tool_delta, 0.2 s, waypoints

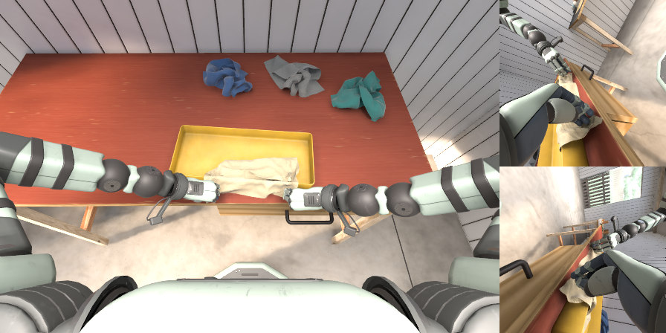R 118 636 234, -20 86 47, -98 -14 -17, 0, tips 12 41 100, 22 43 106, 3 40 104, -11 42 103. L -107 647 239, 15 96 22, -99 14 7, 0, tips 11 -52 99, 18 -37 104, 4 -32 102, -11 -39 102. Base. Head 0 62. Camera 1515, 0 88 47, 100 0 0

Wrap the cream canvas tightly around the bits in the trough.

R495506492499500499523t496475502i500519502m499517502r500516500 L499501494503496499513t502533505i502477502m498475504r500478501 B500500500 E501499
